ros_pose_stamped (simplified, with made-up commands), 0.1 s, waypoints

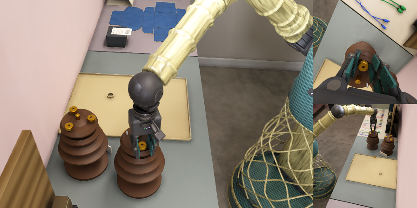R 923 -60 1064, 1 0 -100, 97 -24 1, 33. Base. Camera 1189 420 1765, -39 -62 -69, -87 49 5
pose: {position: {x: 0.9234, y: -0.0602, z: 1.0637}, orientation: {x: 0.786, y: 0.618, z: 0.001, w: 0.003}}
gripper: {position: 0.0334}
base: {forward: 0.0000, left: 0.0000, turn_left: 0.000}

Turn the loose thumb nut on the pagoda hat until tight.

pose: {position: {x: 0.9191, y: -0.0604, z: 1.0632}, orientation: {x: 0.687, y: 0.727, z: 0.000, w: 0.001}}
gripper: {position: 0.0326}
